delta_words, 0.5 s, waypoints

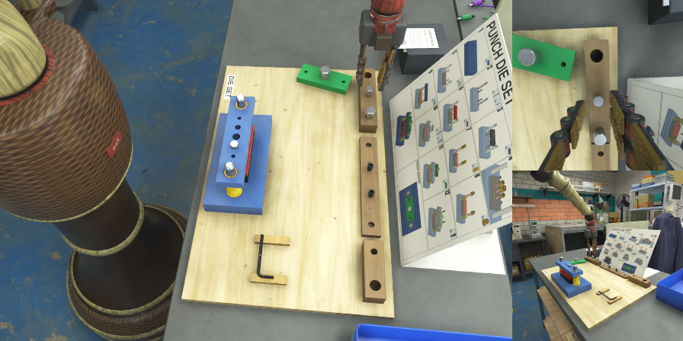R 233 807 779, 0 100 0, 99 0 -10, 34. Base. Camera 1774, -5 84 54, 100 5 0

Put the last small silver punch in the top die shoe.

R right 2 down 21 near 1 tipaway 0 close 27 B500500500
